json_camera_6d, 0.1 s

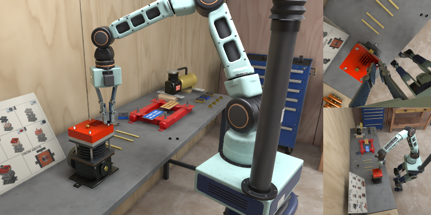R -191 34 1001, -1 94 35, 91 -13 39, 12. Base. Camera 605, 2 -94 -34
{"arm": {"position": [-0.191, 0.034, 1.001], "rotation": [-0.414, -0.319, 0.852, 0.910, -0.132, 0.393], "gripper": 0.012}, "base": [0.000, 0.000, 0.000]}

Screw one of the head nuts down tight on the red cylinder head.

{"arm": {"position": [-0.191, 0.037, 1.002], "rotation": [-0.414, -0.319, 0.852, 0.910, -0.132, 0.393], "gripper": 0.000}, "base": [0.000, 0.000, 0.000]}
